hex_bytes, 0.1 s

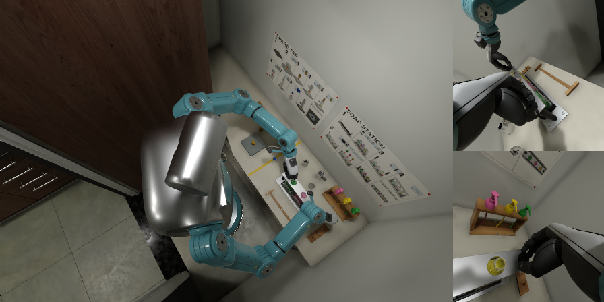R 431 1180 90, 3 100 0, 97 -3 -24, 17, tips 15 30 124, 24 62 125, 6 62 125. L 287 1182 314, 1 100 -2, -43 3 90, 16, tips 16 -32 124, 23 -63 124, 5 -62 125. Base. Camera 2169, -2 94 34, 100 2 0

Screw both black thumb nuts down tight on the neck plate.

8008008007FC7DBA74FA78008008008008008008008008007FD8087FE80E80FA66FB97F480A8018067E880F8007F2800800800800
